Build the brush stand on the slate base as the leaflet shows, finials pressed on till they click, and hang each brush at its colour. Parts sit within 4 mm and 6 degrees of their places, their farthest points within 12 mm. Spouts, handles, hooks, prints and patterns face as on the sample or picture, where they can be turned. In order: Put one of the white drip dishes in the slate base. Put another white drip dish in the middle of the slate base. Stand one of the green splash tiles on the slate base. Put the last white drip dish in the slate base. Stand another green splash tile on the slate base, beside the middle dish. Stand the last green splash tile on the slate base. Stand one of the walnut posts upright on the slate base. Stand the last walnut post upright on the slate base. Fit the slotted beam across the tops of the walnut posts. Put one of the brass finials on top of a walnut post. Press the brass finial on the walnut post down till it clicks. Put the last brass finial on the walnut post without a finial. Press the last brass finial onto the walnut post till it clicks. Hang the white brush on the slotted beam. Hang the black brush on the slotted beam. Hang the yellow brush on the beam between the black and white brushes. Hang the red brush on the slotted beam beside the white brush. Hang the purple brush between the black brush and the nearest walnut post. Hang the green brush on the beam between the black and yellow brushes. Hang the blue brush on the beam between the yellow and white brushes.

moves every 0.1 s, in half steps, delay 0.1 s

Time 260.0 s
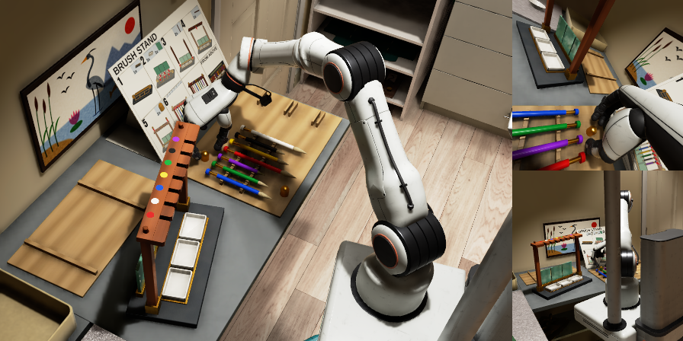C546 R486802558501600500409500459039t521536677i534596678m509595678r486557594l470555585e559687498

R500512498t500503500
R500502498502500500500t501504499m500496499r500500499l500500499
Rt500501500m500500499r499500500l501500500
Rt500504499i500498500m500498499l500500499
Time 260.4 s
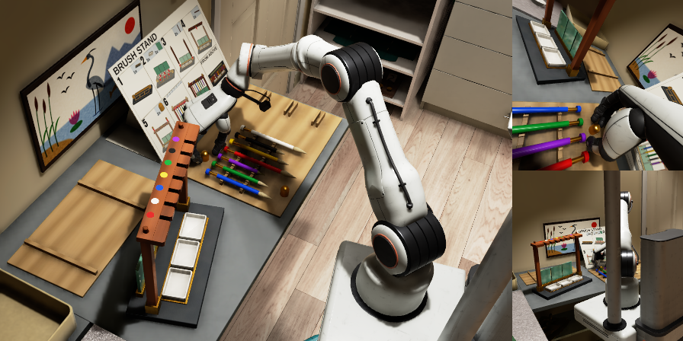C546 R486805558500600501409501458031t522541676i534594678m509592677r486557593l470555584e559688500

R502496499t501510498i499495499m500496499r500501496l500501497
Rt500501500i500501500m500500501r500500501l500500501
Rt500496501i500502500m500503501l500500501
Ri501502501
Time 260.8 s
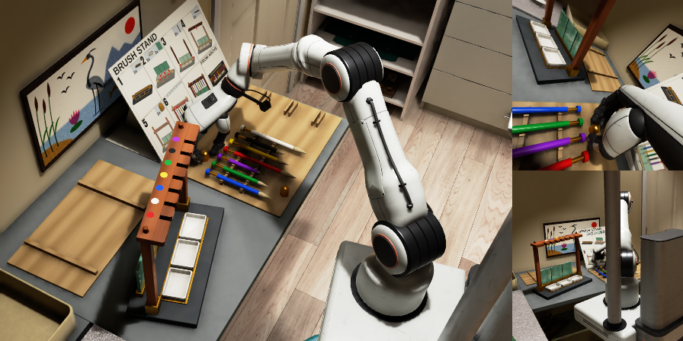C546 R486805558500600501409501458025t522545675i533592677m509590677r486557593l470556584e559688499

Rt500500501i500499501m500497501
Rt500504500i500496500m500495500
Rt500505500i500495500m500495500
Rt500505500i500495500m500494500
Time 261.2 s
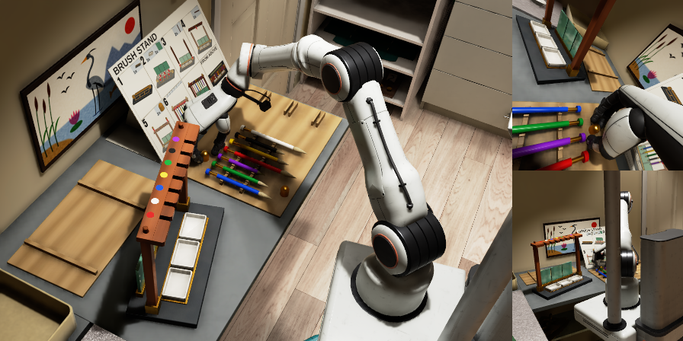C546 R486805558500600501409501458025t522544676i534591678m509589678r486557594l469556584e559688499

Ri500495500
Rt500504500i500495500m500494500
Rt499499500i500495500m500499499
Rt499500500i500499500m500498499
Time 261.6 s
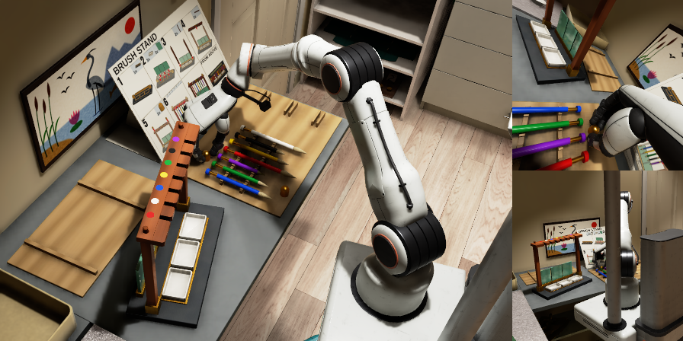C546 R486805558500600501409501458016t522547677i534585678m509584679r486557594l469556584e559688499

Rt501512496i499495498m500494497r500500498l501500499
Rt502524492i498491496m499489495r500500496l501501496
R500496498r500500496
R500480498i498491497r500500496l501501496
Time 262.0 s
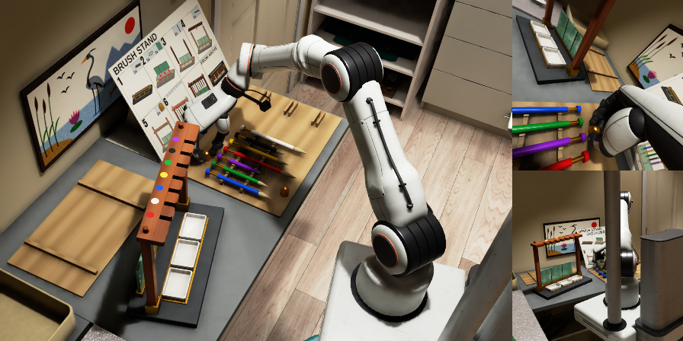C546 R486805558500600501409501458013t522549676i534583678m509583678r486557591l470556582e559688499

R501460496t502520494r500500496l501501497
R500436492r500501496l501501497
R499416485498502500500r500501496l500501497
R495404470496504499500t502522492i498489496m500488495r500501496l500501497
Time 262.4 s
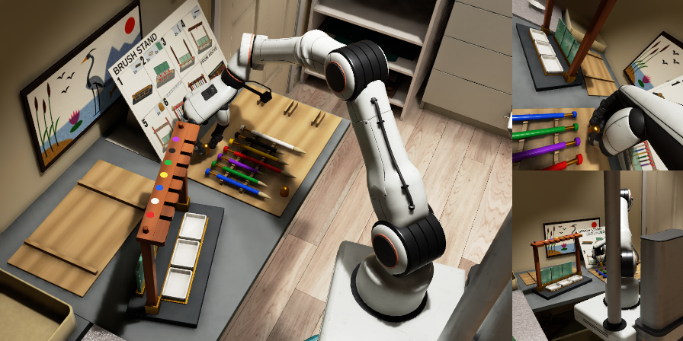C546 R486795557500600501409501459012t522550676i533584678m508583678r486557586l470558578e560685497

R492400457494506499500t503525491i498487495m500487494r500501496l500501497
R490400448492506498500t503528490i498486495m500485494r500501496l500501497
R490400448492508498500t503528489l500501497
R492402449492508498500r499502498
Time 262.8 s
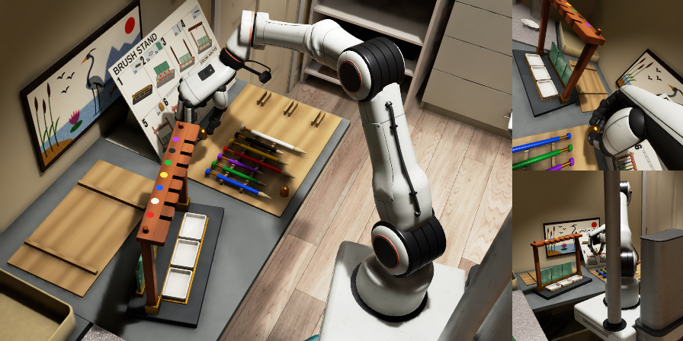C546 R484773548501600497407499463012t522550676i534583677m509583678r486558581l469559574e564676487

R491400446492508498500
R491400446492508498500
R490402448490508498500m498485493r500502499
R492402449490508498500
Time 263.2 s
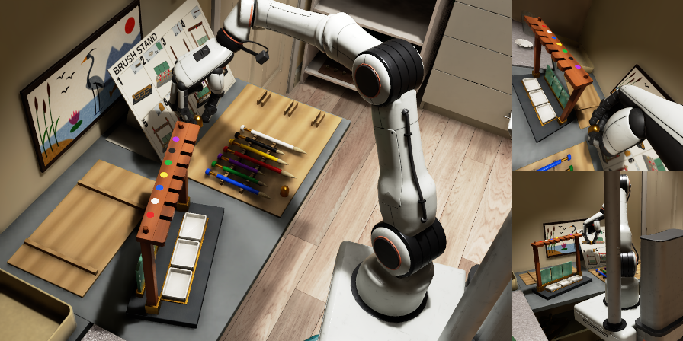C546 R482752536501600492405499469012t522550676i534583678m509583678r486560580l469560572e569669476

R490402448492508500500
R490400448492508500500
R490402448492508498500
R491402446492508498500
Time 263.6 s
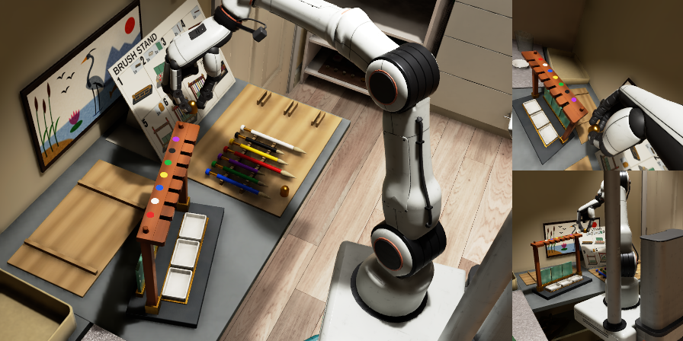C546 R479731525501599486403497476011t522551676i534583678m508583678r486561579l469560572e573665467

R489406444492508500500
R489412437490510500500
R487418427490510498500
R485434418488512497500
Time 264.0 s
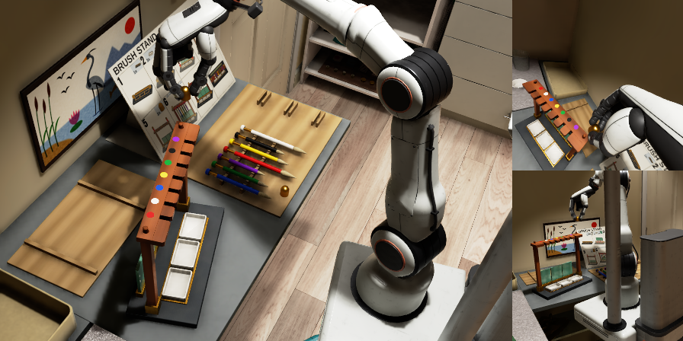C546 R476711511500598480402497483011t522551675i534583678m508583678r486561579l469560572e576662460

R483450409486514499500t502526490
R483474403486516499500
R482496397486516499500
R482518397486516499500
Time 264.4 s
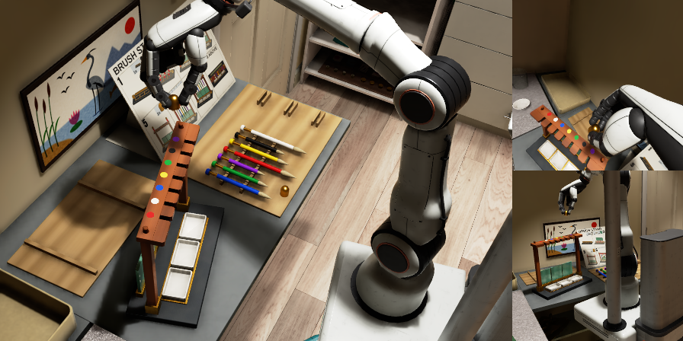C546 R472702490500596471400498494011t522551676i534583678m508583678r486561579l469560572e582660452

R484536399485516501500
R485546404487516501500
R484550407488516499500
R484552407486516499500t501526490i497485494m500485492
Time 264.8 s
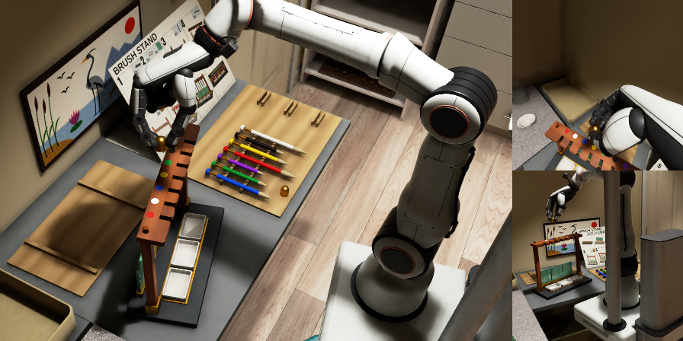C546 R467710468497592462400499506011t522551676i534583678m508583678r486561579l469560572e591659444

R485556412485514501500
R489560427485510502500
R494562449485506502500
R497552470487504503500
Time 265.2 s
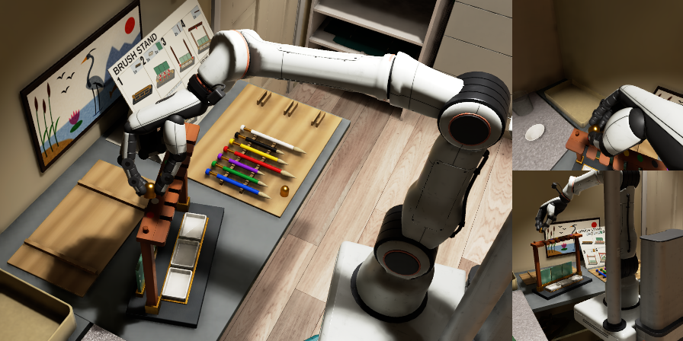C546 R464722449493588452401501515011t522550676i534583677m508582678r486561579l469560572e596659441

R499538485491502504500
R501518496
R502504500498500500500
hold
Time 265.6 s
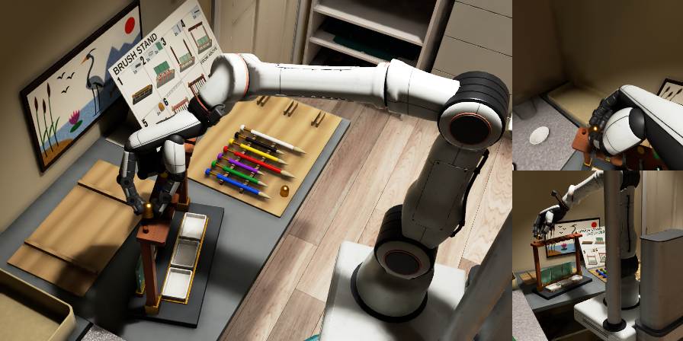C546 R463729446492585447401500516011t522550676i534583677m508582678r486561579l469560572e596659441

R501500502t501520493i497489496m500488494
Rt500518494i497491497m500489495
hold
hold
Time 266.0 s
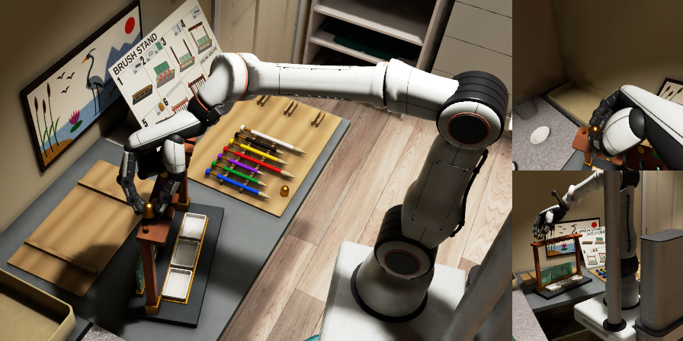C546 R463729446492584447401501516012t522550676i534583677m509583678r486561579l469560572e596659441

hold
hold
R501498502
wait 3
R502500492500500502500
R504500484499502504500
R503502480
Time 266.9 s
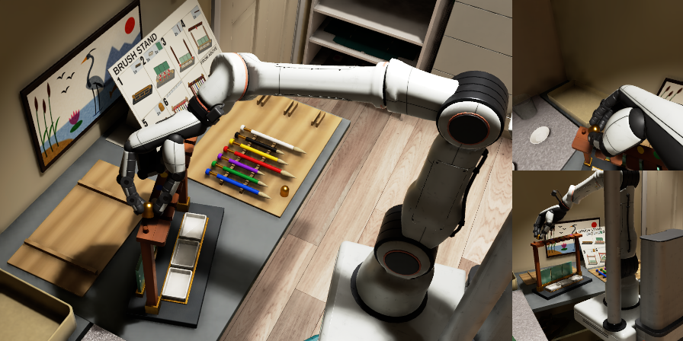C546 R463729446492584447401500516012t522550676i534583677m509583678r486561579l469560572e596659441

R500502482
R499502485t501520493i498489496
R500500490t501521493
R500500492502500500500m500488495
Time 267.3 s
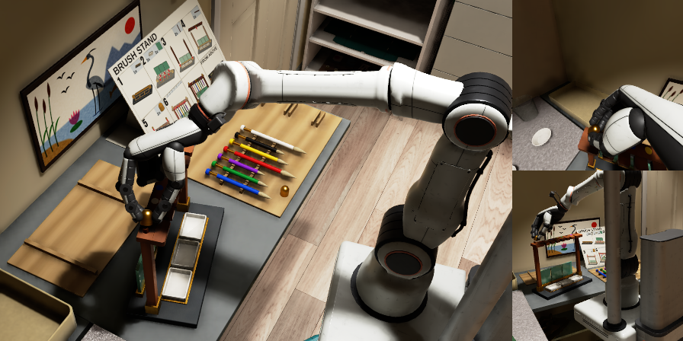C546 R463730442490584447401499517012t522550676i534583677m509583678r486561579l469560572e598660441

R500498492506500499500
R500498490517500496500
R501496488530500495500
R499494485536500495500t501524492i497488496m499487494
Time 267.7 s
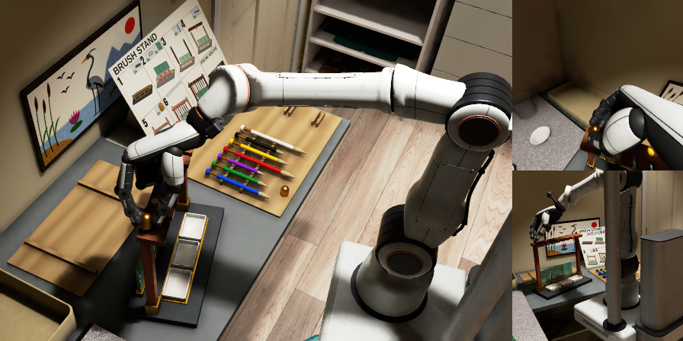C546 R463730440491587452401500517012t522550676i534583677m509583678r486561579l469560572e599660441

R499496485538498495500t502527490i497486495m499485493
R499498487536498495500
R499498487536500495500
R499500487534500494500
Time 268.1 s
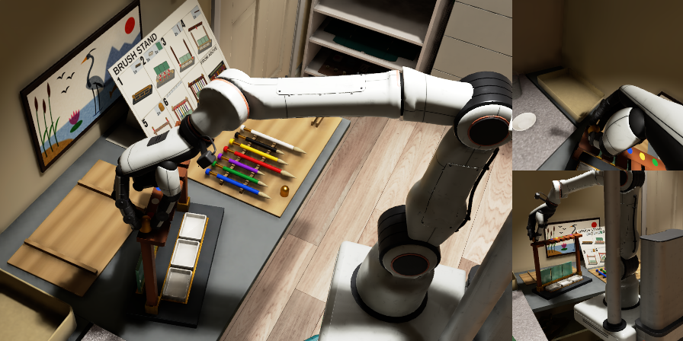C546 R462730438496597478401499516011t522550676i534583677m509583678r486561579l469560572e601660442

R500500492530500495500
R500502498521500497500
R500502502
R501506504502498500500
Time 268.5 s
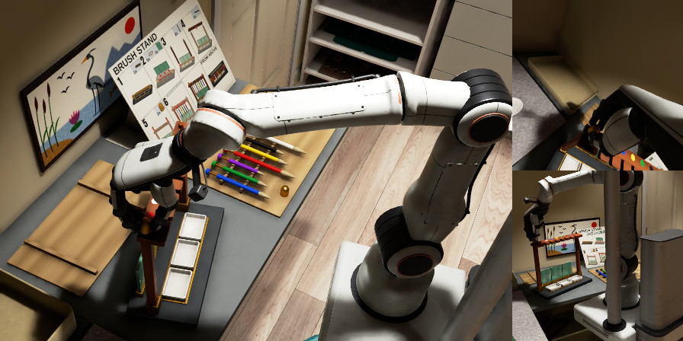C546 R462731437499600499401499517011t522550676i534583677m509583678r486561579l469560572e599660444

R501508502
R501504502500500500500t501524491i497487495m499486493
Rt500518494i498490496m499489495
hold
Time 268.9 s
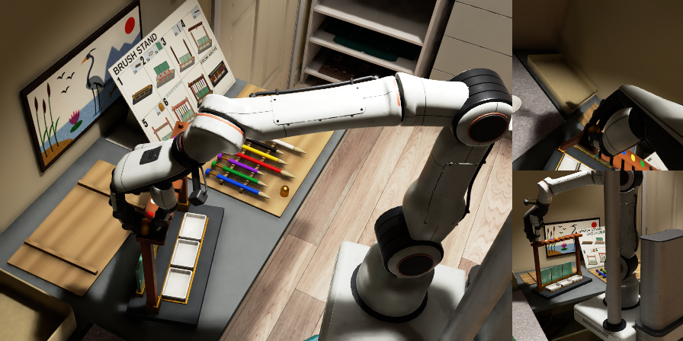C546 R462732437499600501401499516011t522550676i534583677m509583678r486561579l469560572e599660444

Ri498490497
R502500500t500514496i498493498m500492497
Rt500505499i499498499m500497499
Rt500499500i500501500m500501500
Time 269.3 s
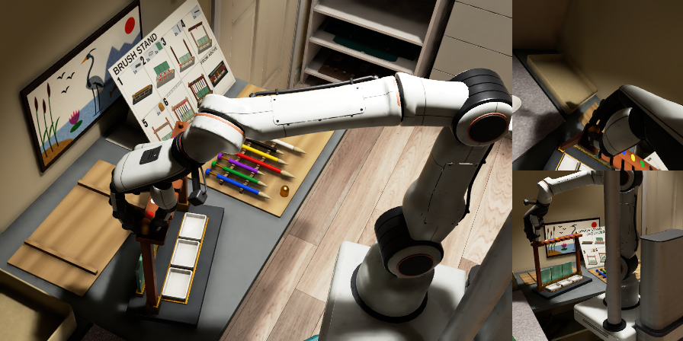C546 R462732437499600501401499516012t522550676i534583678m508583678r486561579l469560572e599660444

Rt500499500i500501500
Rt500499500i500502500m500502500
Rt500498500i500502500m500502500
Rt500496500i500504500m500504500
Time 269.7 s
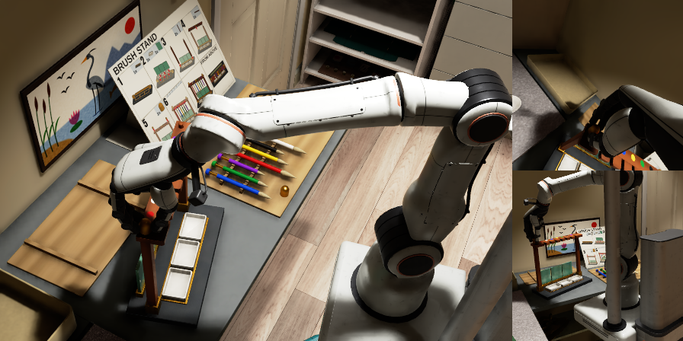C546 R462732437499600501401499516016t522547676i534585678m508584678r486561579l469560572e599660444

Rm500504500
Rt500498500i500502500m500504500r500499502l500499502
Ri500501500r500500505l501496504
R501496502m501501500r500498505l500498506
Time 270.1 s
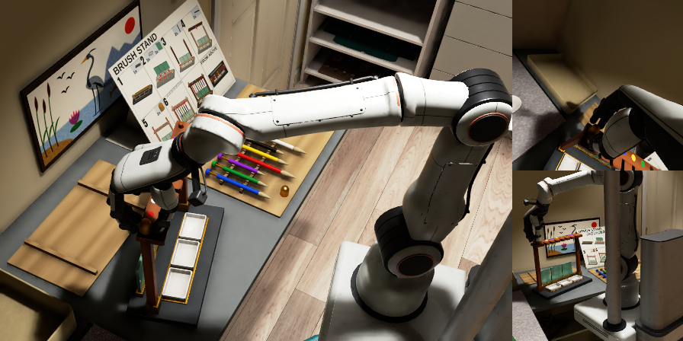C546 R462732437499600501401499516024t521544676i534589678m508589678r486561580l469559573e599660444

R501488502t500499500i500501500r500497509l501497506
R502478500l501499507
R502472500r499501505l501499506
R502472500r500500503l501500503
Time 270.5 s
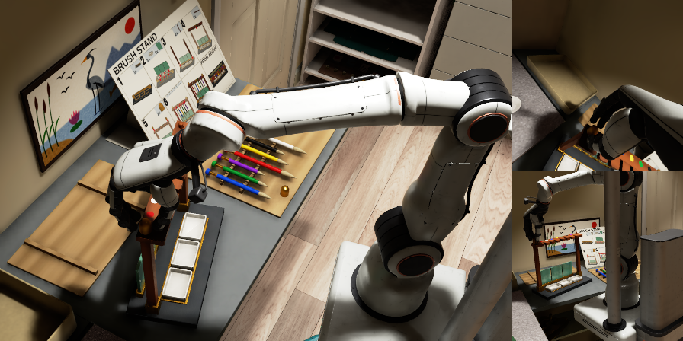C546 R462730437499600501401499516025t521543676i534589678m509590678r486558590l469555581e599660444

R500482500r500500502l500500502
hold
Rr500499501
Rr500499501l501500500
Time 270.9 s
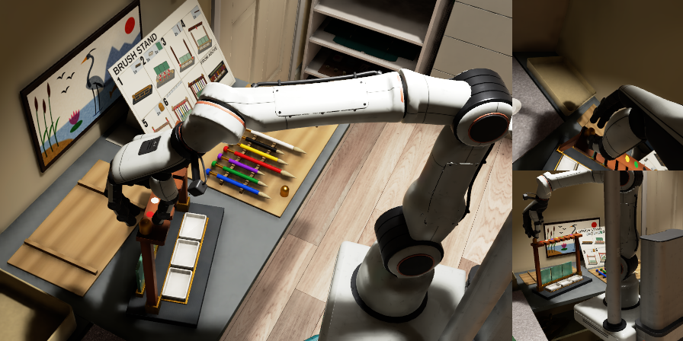C546 R462726437499600501401499516026t521543676i534590678m509590678r486558593l469555584e599660444

Rt500502501i500499501m500497500
Rt500504501i500496501m500495500
Rt500505500m500495500
Rt500506500i500493500m500495500
Rt500506500i500493500m500495500
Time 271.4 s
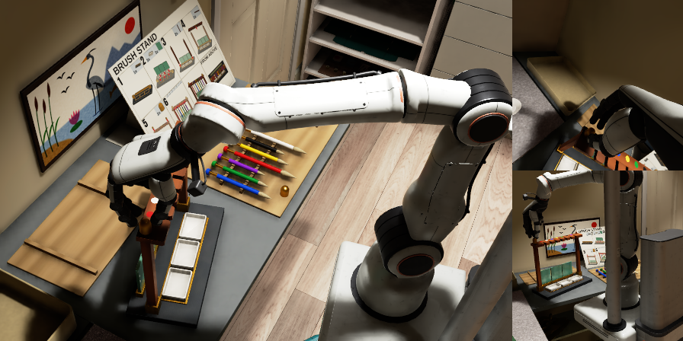C546 R462726437499600501401499516018t522546677i534587679m509585678r486557594l470555584e599660444

Rt500505500i499493500m500495500
Rt500506500i499493500m500494500
Rt500506500i500493500m500494500
Rt500505500i500495499m500494500
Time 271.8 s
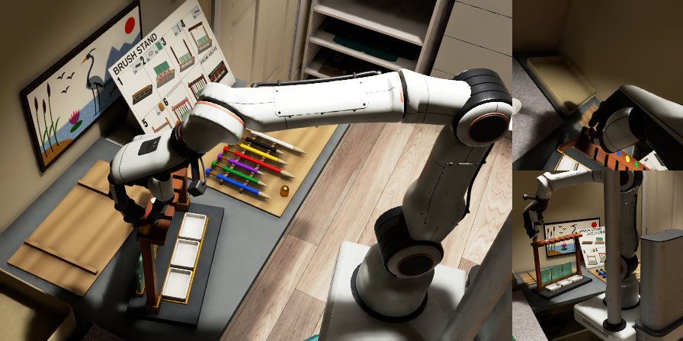C546 R462726437499600501401499516004t522553677i533578679m509579678r486557594l470555584e599660444

R501504502t500503499i500496499m500498499
R501510502t501513496i498493497m499494497r500500498l500501498
R502516500t502523491i497489496m499490495r500500496l501500496
R504520501t503531487i496486494m499487494r500500496l501501496
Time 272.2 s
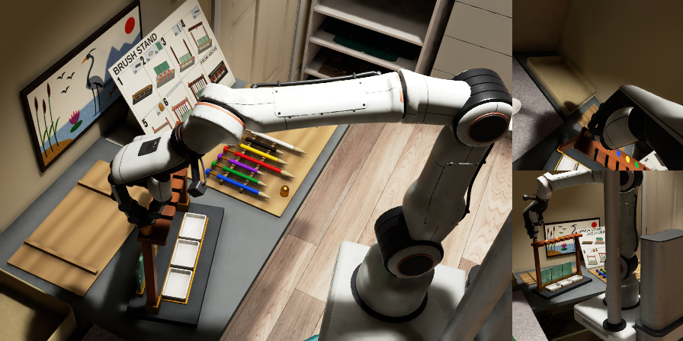C546 R462727437499600501401499516000t522558676i534573678m509573677r486557593l470555584e599660444

R504526501500500498500t503526489i497487495m499489495r500500496l501501496
R504530501t502521492i498490496m499491496r500500496l501501496
R502534500t501516494i498492497m499493497r500501496l500501497
R503536503t501511496i498495498m500496499r500501497l500501497
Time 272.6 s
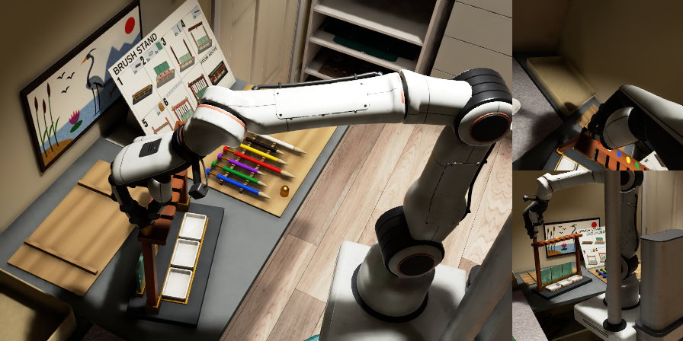C546 R462727437498600501401498516000t521559676i534570678m509573676r486557587l470557579e599659444

R503536503t501506498i499497499m500498500r499502499l500500499
Rt501505498i499498499r499501501l500500502
R502528500
R502518500m500499501r500500503l501499503
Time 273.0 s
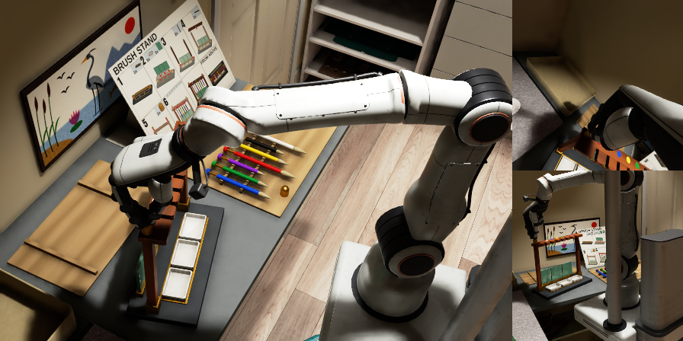C546 R462727437498600501401498516000t521558676i533571678m509572676r486558586l469557578e599660444

R503508503
R503500503
R502490500
R502484500t501507498i500498499
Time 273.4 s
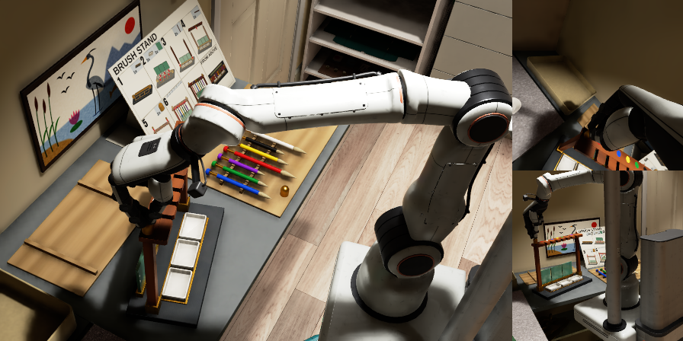C546 R462727437500600501401499516000t521558676i533571678m509572677r486558588l470556580e599660444

Rt501508498m500498499
R501494502t501509498i499497499m500497499r500500499l500500499
Rt501509497
Rt501510497i498495498m500496498
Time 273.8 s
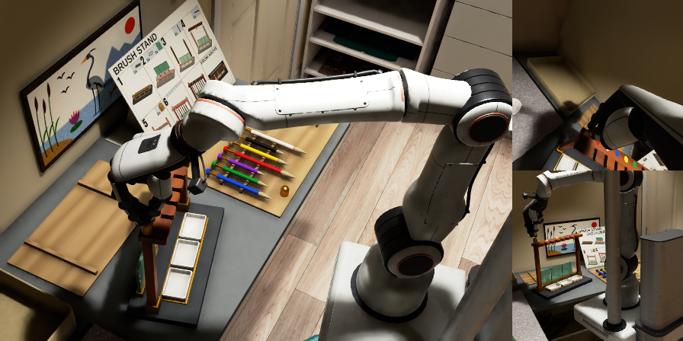C546 R462725437499600501401499516000t521560676i534572678m509573677r486558588l469556579e599660444

R501496502r500500499
R503482503t501503498i500501499m500502499r500500501l501500501
R505470505498504500500t500490500i501512501m500512501r500500503l501500502
R513468515495514497500t500482501i501515501m500514500r500498505
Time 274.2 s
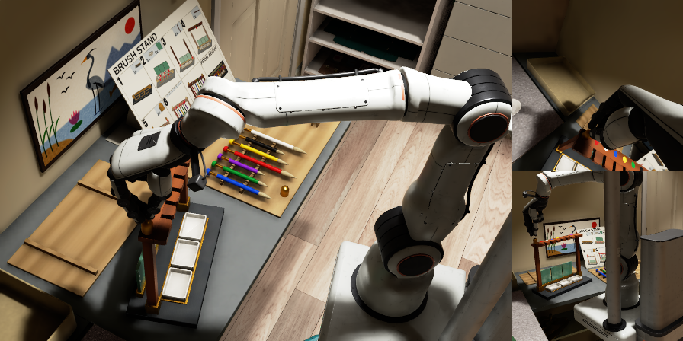C546 R462722438499600501401499517000t522560676i534574678m509574677r486558588l470556580e599660444

R519472525489522495500t500481501i500516500m500517501l500500502
R525478533485528494500i500511500r500500503l500500503
R528482538485532492500r500501502
R528486538486534490500
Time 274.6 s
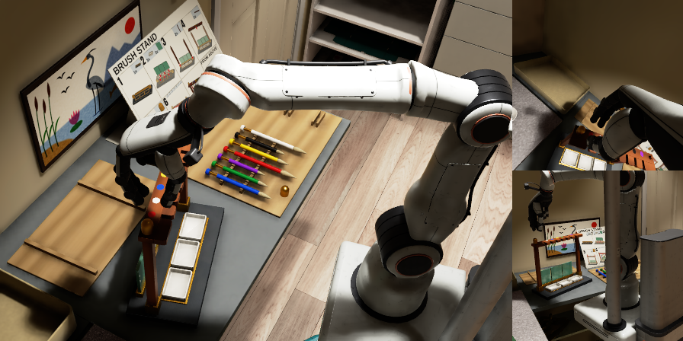C546 R466717443502600491406505534030t521541676i534592678m509592678r486557593l469556583e601660443

R528488538486534490500l501499501
R526494535485534492500
R527500533485534492500
R527506533488534491500
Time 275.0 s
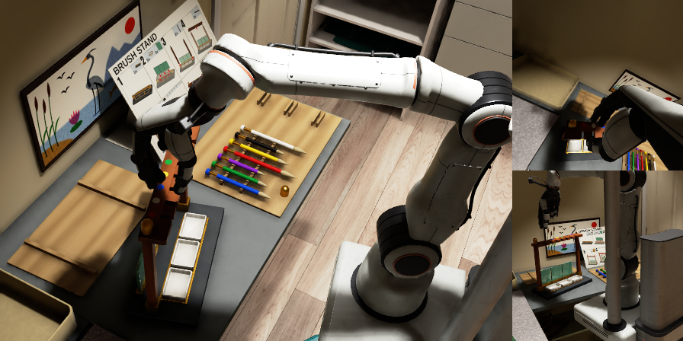C546 R472715450503598478418515556032t522540676i534593678m509593678r486557594l470555584e602660443

R525510533490534491500
R525514533489534493500
R525518531487534493500
R526520529488534491500
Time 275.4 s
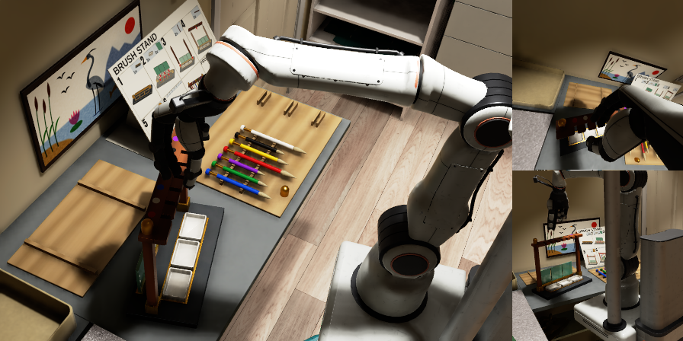C546 R478717456501595468436525573032t522540676i534593678m509593678r486557594l470555584e604660442

R523520530490536491500
R524522529491536494500
R526526529489534493500
R526524529489534493500
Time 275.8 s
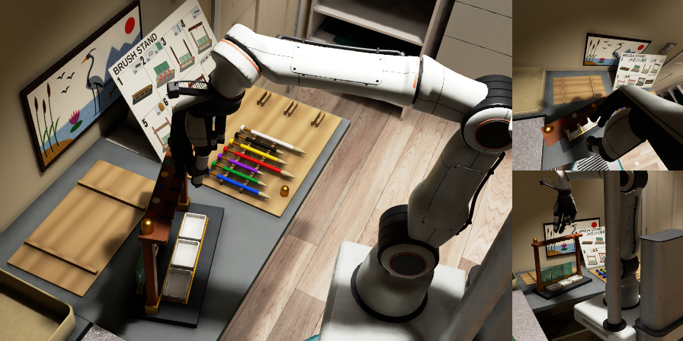C546 R483722462495591460460535584032t522540676i534593678m509593678r486557594l470555584e604660441

R524524529490534491500
R524524529492534492500
R524524527491534494500
R526524527491536494500
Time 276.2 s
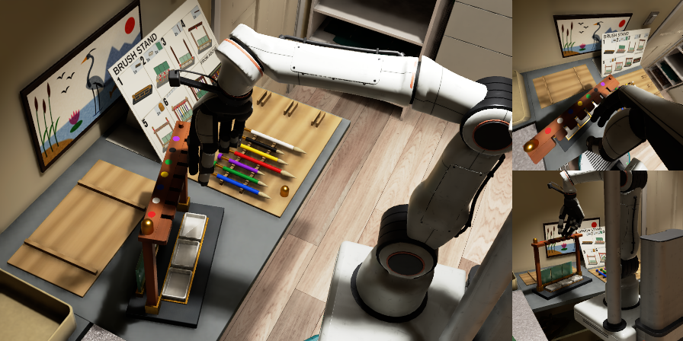C546 R487727467488588454485544588032t522540676i534593678m509593678r486557594l470555584e604660440

R526524527492536492500
R524524527492534492500
R524524527492534492500
R525522525492536492500
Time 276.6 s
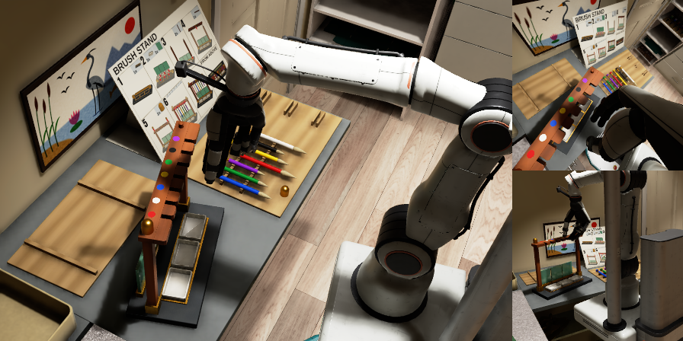C546 R492732473479585452511551585032t522540676i534593678m509593678r486557594l470555584e604660439

R525522525494536492500
R525524525494534492500
R525524525494536492500
R525522525494536492500
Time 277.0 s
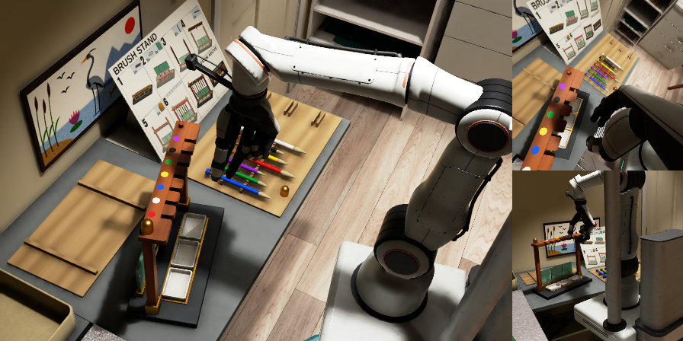C546 R497738479470583454536555576032t522540676i534593678m509593678r486557594l470555584e603660438

R525522525494534492500
R523524524494536490500
R523524524494536490500
R523522524494536490500
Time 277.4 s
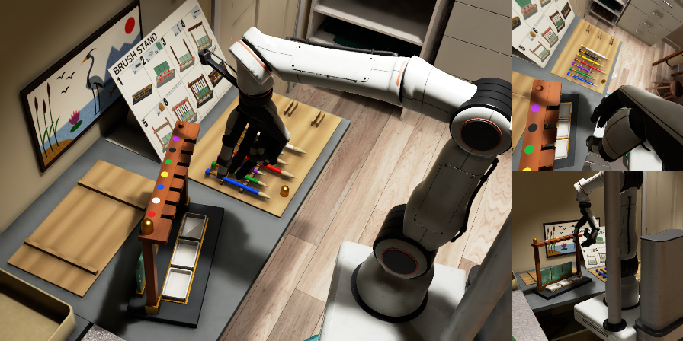C546 R502743484462583459558556559032t522540676i534593678m509593678r486557594l470555584e601660438

R522520520496532493500
R514512512497520495500
R505504505
hold
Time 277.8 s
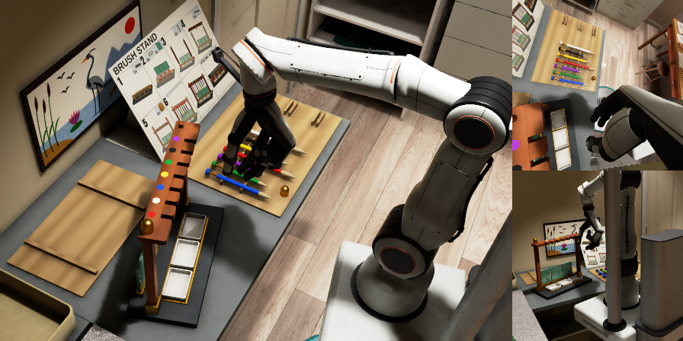C546 R506746488458583464571555544032t522540676i534593678m509593678r486557594l470555584e599660439

hold
R510508509499514496500
R520518519496530493500
R525524523494536492500
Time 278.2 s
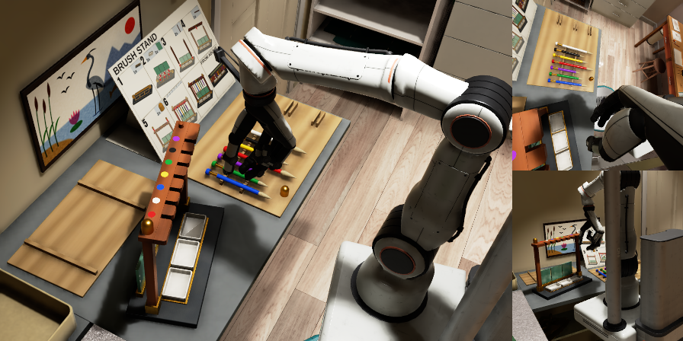C546 R507748490457584467575553539032t522540676i534593678m509593678r486557594l470555584e598660439

R523524522494536490500
R523522522497536489500
R521520524497536489500
R521520522494536490500
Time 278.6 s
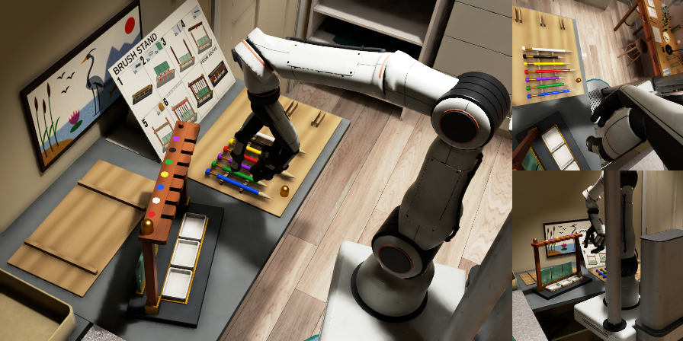C546 R512753495455586476586549514032t522540676i534593678m509593678r486557594l470555584e595659441

R521522524495536488500
R521522522497534489500
R521522522497534489500
R521522522497536487500
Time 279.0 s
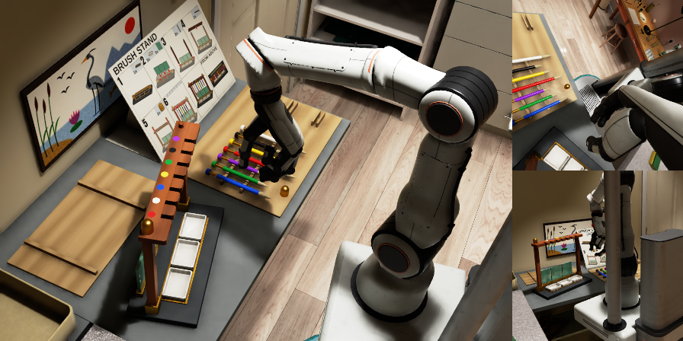C546 R516758500456588484590542488032t522540676i534593678m509593678r486557594l470555584e590659444

R521522524495536486500
R519522523495534488500
R519522523497534489500
R519522523497534487500
